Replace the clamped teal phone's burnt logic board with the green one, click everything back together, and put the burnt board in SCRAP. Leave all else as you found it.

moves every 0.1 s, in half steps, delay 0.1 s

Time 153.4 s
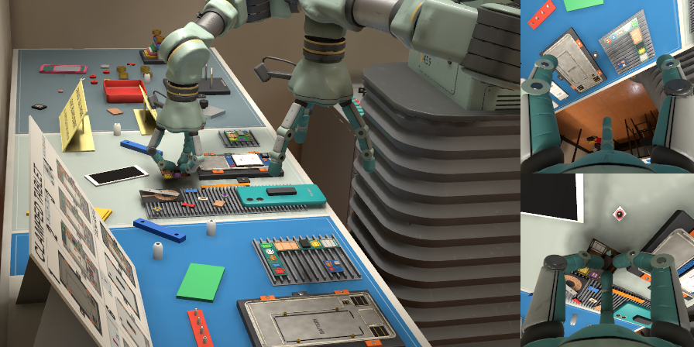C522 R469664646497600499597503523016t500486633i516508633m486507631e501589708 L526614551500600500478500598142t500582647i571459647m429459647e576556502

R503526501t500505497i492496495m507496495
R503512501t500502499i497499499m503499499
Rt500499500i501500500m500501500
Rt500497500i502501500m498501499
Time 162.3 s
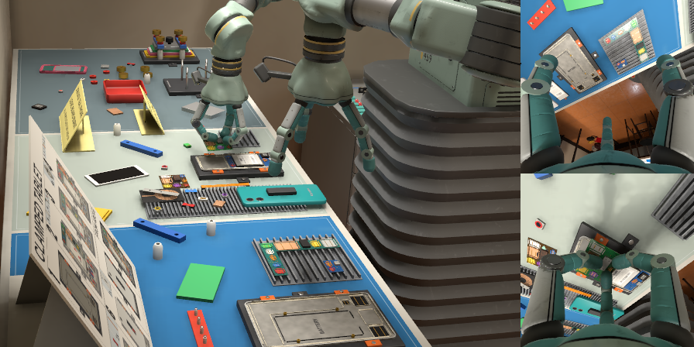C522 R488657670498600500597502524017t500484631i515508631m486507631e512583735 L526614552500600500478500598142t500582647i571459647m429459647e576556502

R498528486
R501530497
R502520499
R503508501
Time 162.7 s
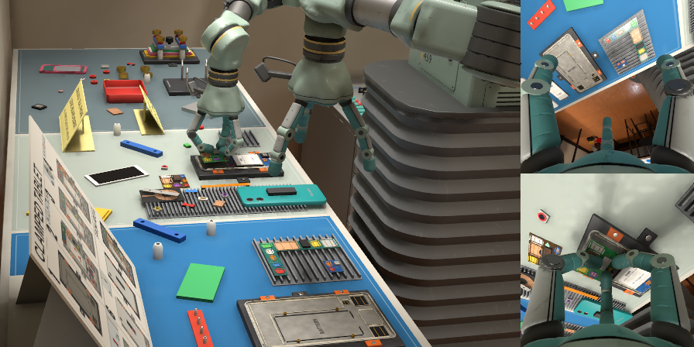C522 R487662665498600499597502524017t500484632i515507631m486507631e510586731 L526614552500600500478500598142t500582647i571459647m429459647e576556502

hold
R503498501
hold
Rt500504497i496496497
R503502501
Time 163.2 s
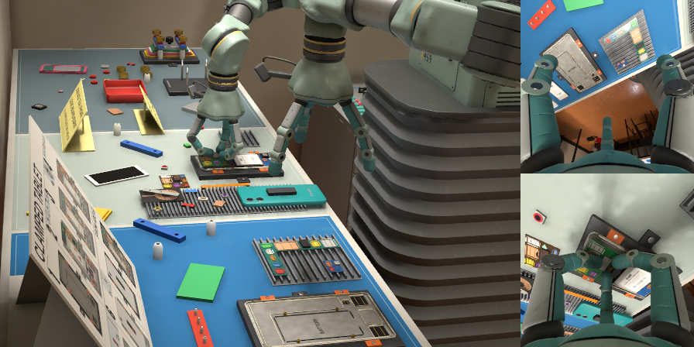C522 R487663665497600499597503524017t500484632i515507631m486507631e510587731 L526614552500600500478500598142t500582647i571459647m429459647e576556502

R503508503500502500500
R503510503
R503508501
R503508501
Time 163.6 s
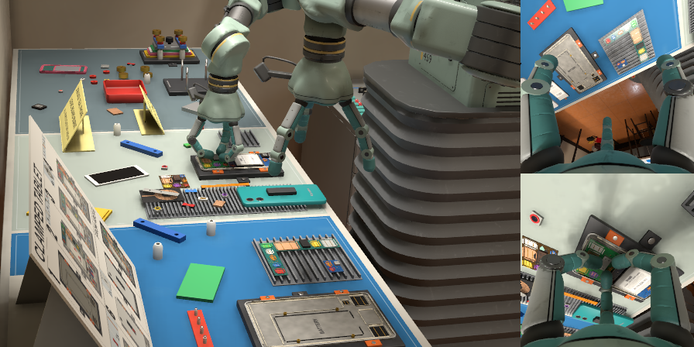C522 R487665665497600499597503523017t500484631i515507631m486507631e510588731 L526614552500600500478500598142t500582647i571459647m429459647e576556502

R503510503
R504514505
R506518504i496496497m504496497
R507522506
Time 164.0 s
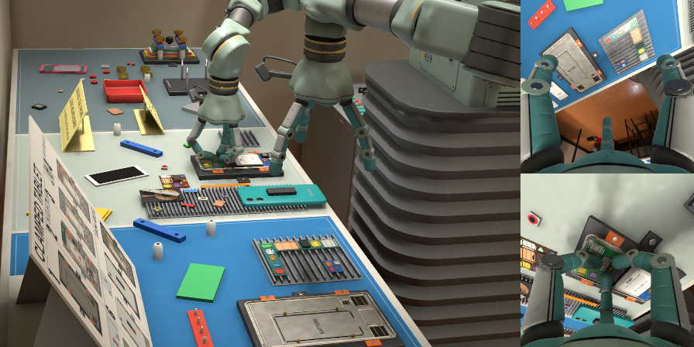C522 R487665665497600499597503523017t500483631i515507631m486507631e510589731 L527614552500600500478500598142t500582647i571459647m429459647e576556502

R507524506
Rt500504499i494498497m506498498
hold
R507522506
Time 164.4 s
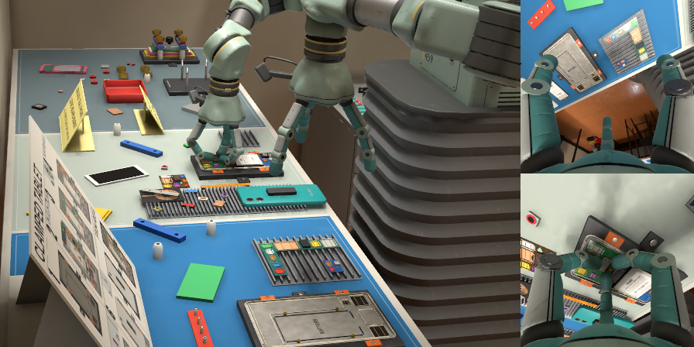C522 R487666665496600499597504523017t500483630i516507630m486506629e510589731 L527614551500600500478500598142t500582647i571459647m429459647e576556502

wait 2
R503506503
R503494501t500503500i495499499m504499499
R503492501t500501500i498500500m502500500
R503492501t500499499i500500499m500500499
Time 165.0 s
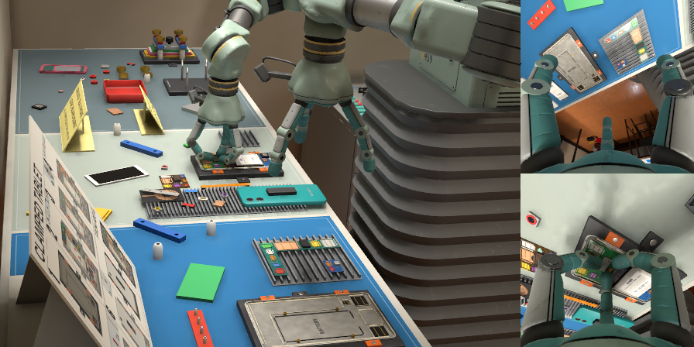C522 R487666665497600499597503523017t500484630i515507631m486507630e510589731 L526614551500600500478500598142t500582647i571459647m429459647e576556502

R503484501t500499499
R503474501500502500500t500499502i500502502m499502502
R502460499502510499500t500502502i498500501m502500501
R502452495503522497500t500504500i495498499m505498499
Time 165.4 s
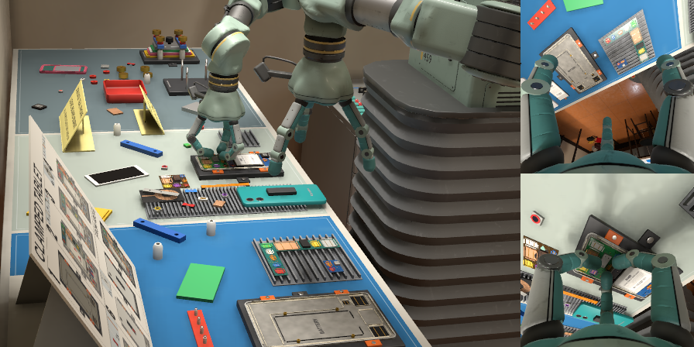C522 R488663666498600499598503522019t500482631i515508631m485508631e510588731 L526614552500600500478500598142t500582647i571459647m429459647e576556502

R505452485503532497500t500500501i500500501m500500501
R507460475503538497500i501501502m498501502
R511474463503540497500
R513488452504540494500
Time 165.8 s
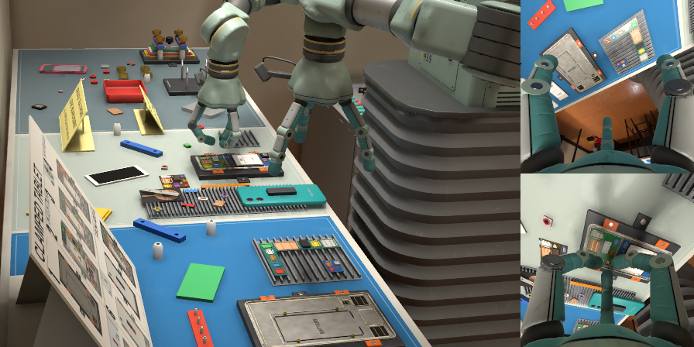C522 R488655663500600501600500502017t500483632i514508632m486508632e508584729 L526614552500600500478500598142t500582647i571459647m429459647e576556502

R513496443504540494500
R516498438502540495500
R516498438503540497500
R516498438503540497500
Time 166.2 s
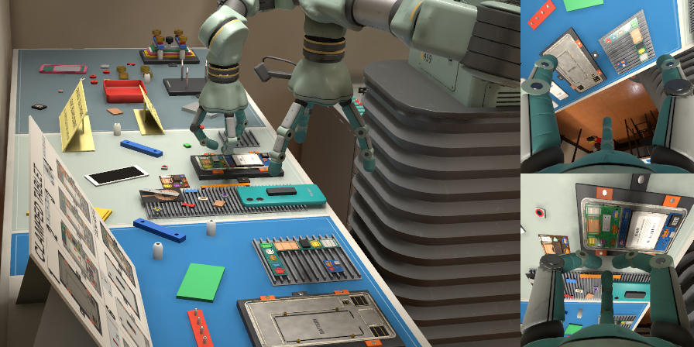C522 R490655652504600503597497477018t500483632i514508633m485508633e504586720 L526614551500600500478500598142t500582647i571459647m429459647e576556502

R515498440503540497500
R516498444502538495500
R513498452502538495500
R510498461502540495500
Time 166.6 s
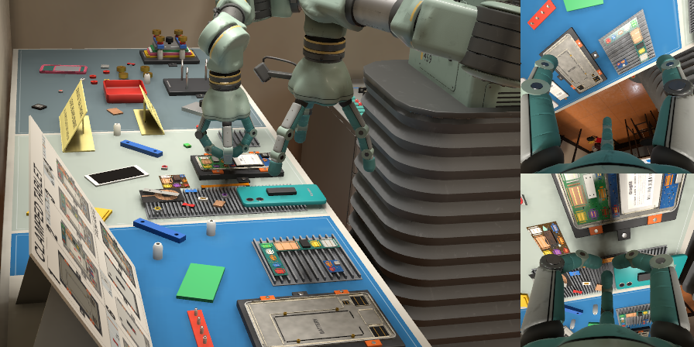C522 R493655641508600504588495454018t500483632i514508633m485508633e502589709 L526614551500600500478500598142t500582647i571459647m429459647e576556502

R507498475503540497500
R506498487503538497500
R503502497503528497500
R500506500501518497500
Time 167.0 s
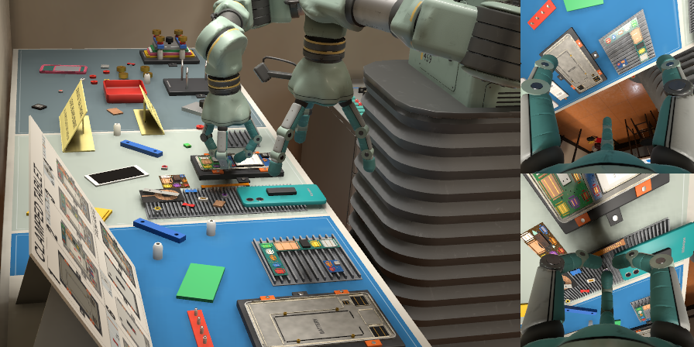C522 R494655636511599504574494433018t500483632i514508633m485508633e501591704 L526614551500600500478500598142t500582647i571459647m429459647e576556502

R501506502
hold
hold
hold
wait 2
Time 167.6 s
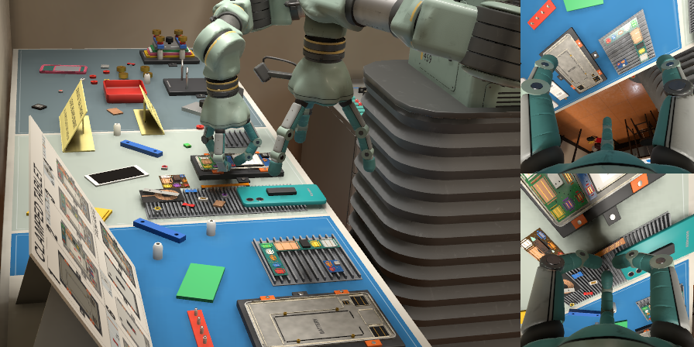C522 R494656636512599503571494430018t500483632i514508633m485508633e501593703 L526614551500600500478500598142t500582647i571459647m429459647e576556502

R502498504
hold
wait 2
R503514503
R503530503500502500500
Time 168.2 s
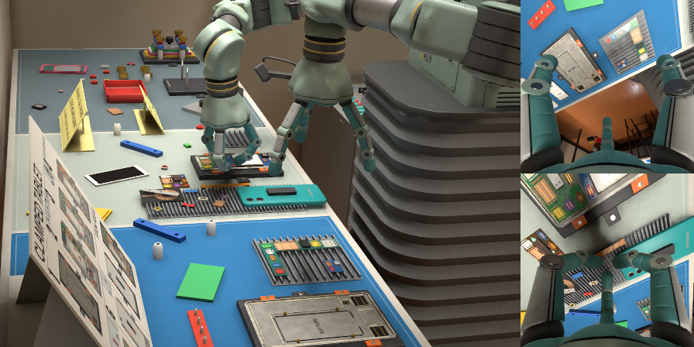C522 R494656636512599503571494430018t500483632i514508633m485508633e501593703 L526614551500600500478500598142t500582647i571459647m429459647e576556502

R502544504
R501544502
R501536502
R503524501
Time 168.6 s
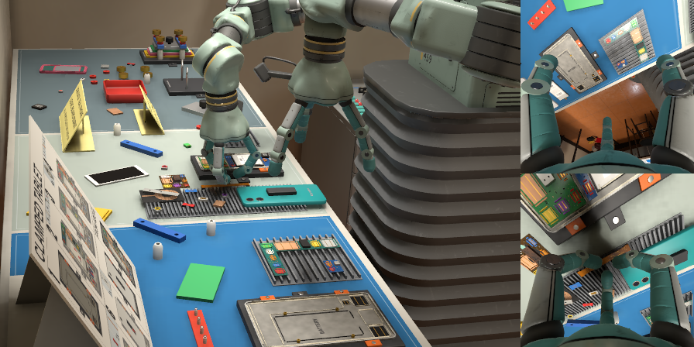C522 R494664637513599503570494429018t500483632i514508633m485508633e502597703 L526614551500600500478500598142t500582647i571459647m429459647e576556502

R503512501
hold
hold
Rt500504500i496498500m504498500
Rt500505500
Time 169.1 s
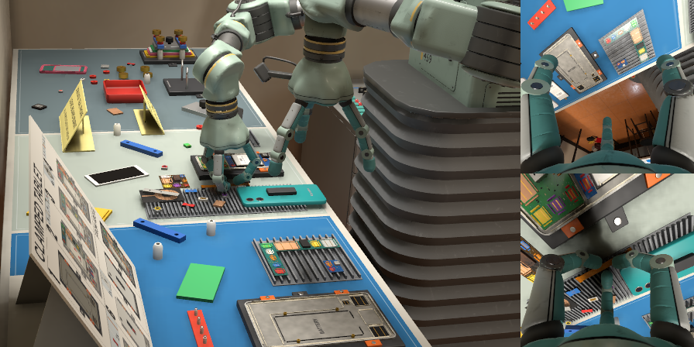C522 R494666637512599503570494429018t500483632i514508633m485508633e502599703 L526614551500600500478500598142t500582647i571459647m429459647e576556502

Rt500505500i495497500m505498500
Rt500504500i495497500m505498500
Rt500504500i495497500m504497500
Rt500504500i495497500m504497500
